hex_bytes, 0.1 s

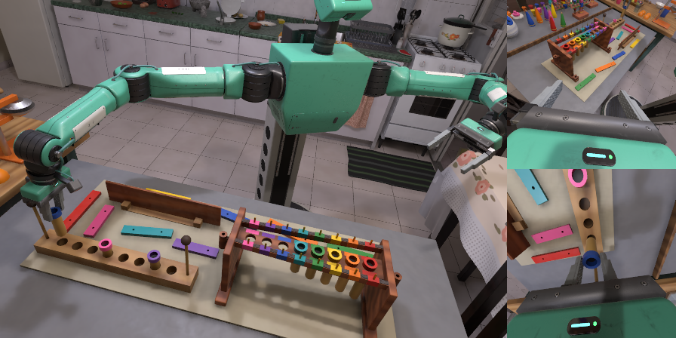R -469 639 597, -13 99 2, -22 0 -98, 33. L 600 453 734, -76 59 -29, -36 0 93, 110. Base. Camera 811, 6 60 80, 100 -10 0

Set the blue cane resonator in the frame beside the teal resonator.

8D17E572C800800800C1B800800800800800800000800800800
